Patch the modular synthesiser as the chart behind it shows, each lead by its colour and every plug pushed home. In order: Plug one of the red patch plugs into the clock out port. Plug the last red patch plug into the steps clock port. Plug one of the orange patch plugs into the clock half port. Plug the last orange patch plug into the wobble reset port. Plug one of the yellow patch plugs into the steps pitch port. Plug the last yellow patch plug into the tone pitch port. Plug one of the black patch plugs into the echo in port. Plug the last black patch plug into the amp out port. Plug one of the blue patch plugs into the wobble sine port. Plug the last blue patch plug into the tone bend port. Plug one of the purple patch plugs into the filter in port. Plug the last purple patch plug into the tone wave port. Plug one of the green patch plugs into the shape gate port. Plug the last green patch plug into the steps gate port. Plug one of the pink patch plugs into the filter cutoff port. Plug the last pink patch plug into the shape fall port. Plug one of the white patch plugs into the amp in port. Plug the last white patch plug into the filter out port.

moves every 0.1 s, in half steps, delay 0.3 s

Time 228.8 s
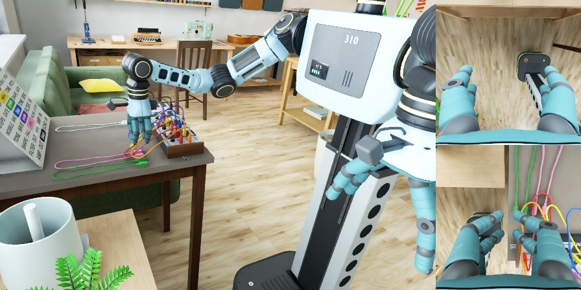C527 R447602453499600499455500589013t519485631i519515631m481515631r481485631e508563497 L558558322500600500457500590112t519566631i519434631m481434631r481566631e633517317

R508580521499502501500
R496556534
R485536549
R473518568
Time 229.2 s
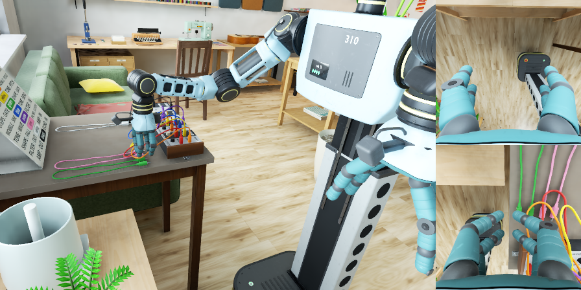C527 R450615454499600499456500590013t519485631i519515631m481515631r481485631e513567498 L558558322500600500457500590112t519566631i519434631m481434631r481566631e633517317

R466506580
R459500588
R458498589
R459498585m500500501
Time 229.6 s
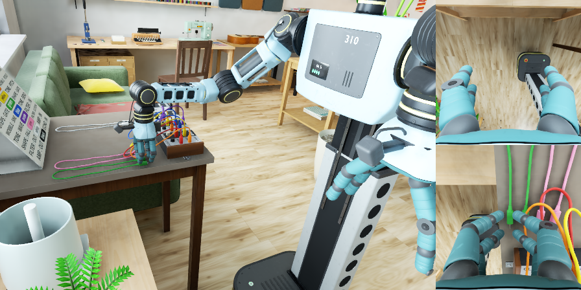C527 R448623461499600499456500590013t519485631i519515631m481515631r481485631e514568501 L558558322500600500457500590112t519566631i519434631m481434631r481566631e633517317

R463498578
R468498561
R476498538
R487498499501500501500m500501500
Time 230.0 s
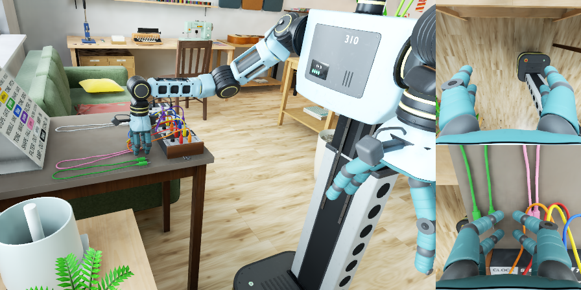C527 R441623475499600498456501590013t519485631i519515631m481515631r481485631e512565506 L558558322500600500457500590112t519566631i519434631m481434631r481566631e633517317

R499496463
R509496429m500502500
R515498413
R515498416
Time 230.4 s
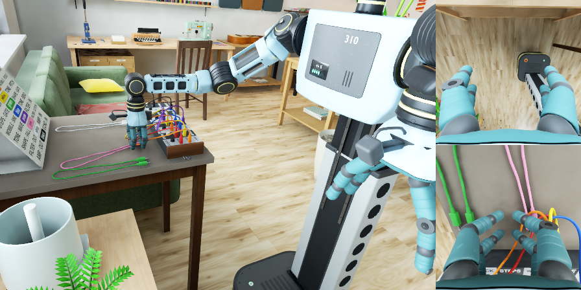C527 R436623482498600499456501590013t519485631i519515631m481514631r481485631e510563506 L558558322500600500457500590112t519566631i519434631m481434631r481566631e633517317

R516500430
R512500454e495500479
R509500473
Rm500499500
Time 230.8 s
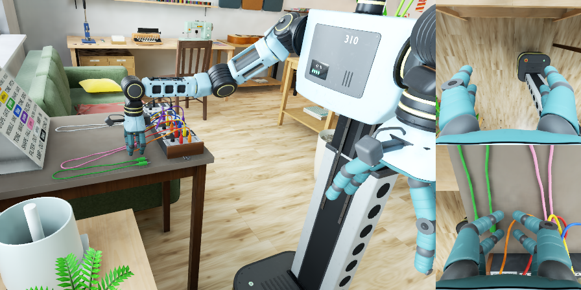C527 R438623470498600499456500590013t519485631i519515631m481515631r481485631e509564500 L558558322500600500457500590112t519566631i519434631m481434631r481566631e633517317

hold
R503500500
hold
hold
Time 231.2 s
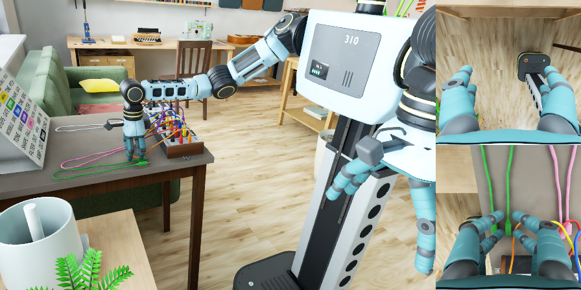C527 R439623463498600499456500590013t519485631i519515631m481516631r481485631e509564497 L558558322500600500457500590112t519566631i519434631m481434631r481566631e633517317

hold
R501484501t500498500i500502500m500502500r500499500
R499472501
R489466498500502500500
R476474494r500499500
R464496486
